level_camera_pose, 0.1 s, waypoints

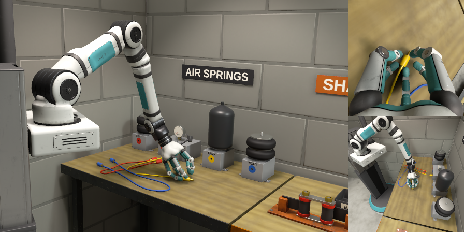R 63 562 1502, 54 81 -21, -58 18 -79, 36, tips 0 -26 146, 25 -8 146, 15 21 147, -15 21 147, -25 -8 147. Base. Camera 591, 1 20 98, 100 -3 0
R516640625554581479442518421036t500500500i500500500m500500500r500500500l500500500 B500500500

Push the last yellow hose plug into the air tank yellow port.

R515642626554581479442518421028t500504500i496502500m497496500r503496500l505501500 B499500500
